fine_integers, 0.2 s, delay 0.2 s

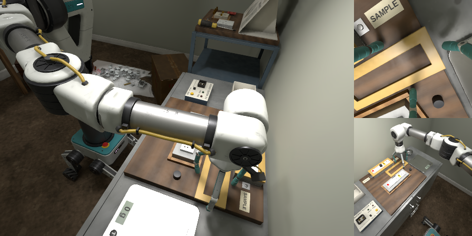R 754 -280 43, 0 0 -100, -84 -54 0, 115, tips 0 -64 200, 55 32 199, -55 32 199. Camera 721 -573 560, -23 69 -69, 93 37 6
75441,-27996,4297,-27578,14997,49,11546,0,-6445,19977,5545,3202,19918,-5534,3196,19925

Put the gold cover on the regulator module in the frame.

75533,-28014,3578,-27569,14995,22,11515,0,-6468,19975,5542,3221,19958,-5540,3219,19964
